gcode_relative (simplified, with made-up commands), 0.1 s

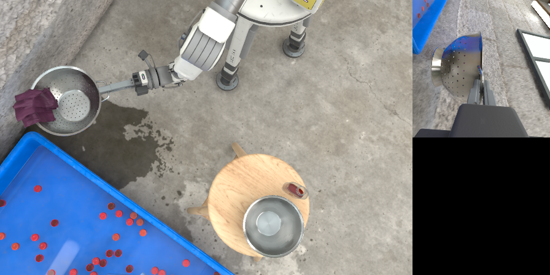R 547 -244 407, 78 -59 20, -12 18 98, 5. Camera 612 201 1438, -12 -9 -99, -57 82 -1

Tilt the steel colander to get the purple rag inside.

G91 G1 X0.1 Y0.1 Z6.1 A-1.4 B-3.0 C-1.7 S0.0
